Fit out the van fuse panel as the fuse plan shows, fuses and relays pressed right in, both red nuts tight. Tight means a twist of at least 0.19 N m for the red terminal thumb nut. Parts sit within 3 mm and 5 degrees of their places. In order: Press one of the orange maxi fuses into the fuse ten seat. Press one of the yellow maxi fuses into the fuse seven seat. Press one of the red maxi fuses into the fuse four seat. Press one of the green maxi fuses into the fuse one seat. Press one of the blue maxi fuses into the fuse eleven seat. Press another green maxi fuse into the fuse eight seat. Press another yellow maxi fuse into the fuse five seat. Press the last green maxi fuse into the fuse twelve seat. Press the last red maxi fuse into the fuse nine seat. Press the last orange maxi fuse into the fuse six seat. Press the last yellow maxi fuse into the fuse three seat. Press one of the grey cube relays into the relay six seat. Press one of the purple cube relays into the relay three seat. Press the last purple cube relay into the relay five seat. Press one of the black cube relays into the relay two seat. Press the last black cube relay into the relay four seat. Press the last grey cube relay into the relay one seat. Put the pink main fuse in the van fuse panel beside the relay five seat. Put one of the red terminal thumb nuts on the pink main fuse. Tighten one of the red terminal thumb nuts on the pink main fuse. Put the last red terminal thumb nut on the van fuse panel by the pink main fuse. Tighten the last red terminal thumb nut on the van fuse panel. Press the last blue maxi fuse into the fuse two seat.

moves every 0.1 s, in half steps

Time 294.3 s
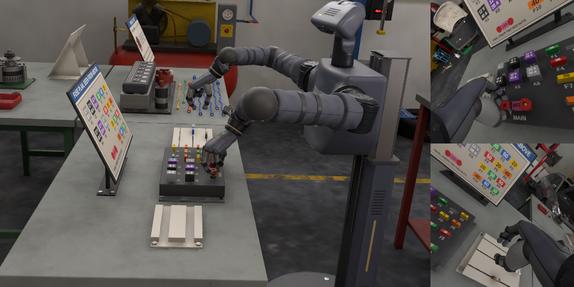C520 R491636736500600500400500496023t514528624i524566625m506565625r490540566l478539560e566597801 L507662643501600500590499543015t519470624i523438625m506441625r490458556l478458551e534587578

L500498502500540502500t496471488i498516494m500512494r500499499
L500498504500540502500t495471488
L498498504500540500500t493472489
L498498504502540500500
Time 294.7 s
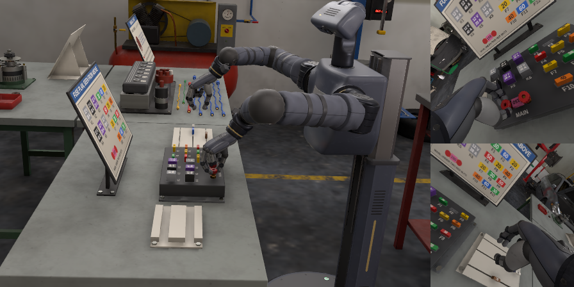C520 R491636736500600500400500496023t514528624i524566625m506565625r490540566l478539560e566597801 L507662643500600499599500516014t521469624i524438625m506442624r490457556l478458551e538586571

L500498504502534500500t492472488
L501498506500528500500
L501498506500520500500t490472488m499510495
hold
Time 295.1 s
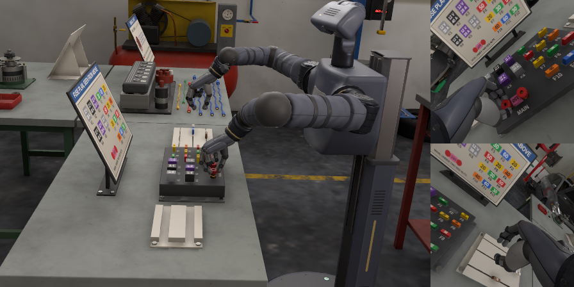C520 R491636736500600500400500496023t514528624i524566625m506565625r490540566l478539560e566597801 L507662643500600500600500496014t521469624i524438625m506443624r490457556l478458551e541586566

hold
hold
Lt495475490i498515495m500508496
L500496504500498500500t495488496i499507498m501504498
L500498504500474500500t500501500i500499500m500499500
